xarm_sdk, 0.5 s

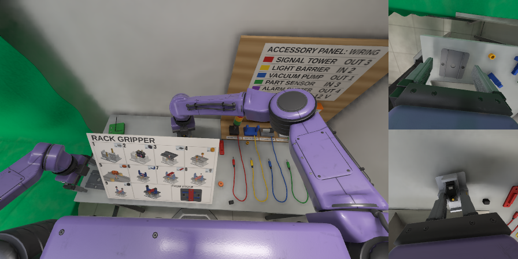R 485 58 904, -2 0 -100, 18 -98 0, 34. L 286 436 898, 0 0 -100, 100 -10 0, 94. Base. Head 1 58. Camera 120 2 1537, 54 1 -84, 3 -100 0
right.set_servo_cartesian([484.6, 58.0, 904.0, -179.8, 1.3, 10.4])
right.set_gripper_position(308)
left.set_servo_cartesian([286.3, 435.5, 898.4, -180.0, 0.1, 84.5])
left.set_gripper_position(850)
base.move(0.0, 0.0, 0.0)
head.move(1.5, 57.5)

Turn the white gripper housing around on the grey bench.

right.set_servo_cartesian([484.4, 59.3, 894.8, -179.8, 1.3, 11.9])
right.set_gripper_position(666)
left.set_servo_cartesian([286.3, 435.4, 898.5, -179.8, 0.1, 84.5])
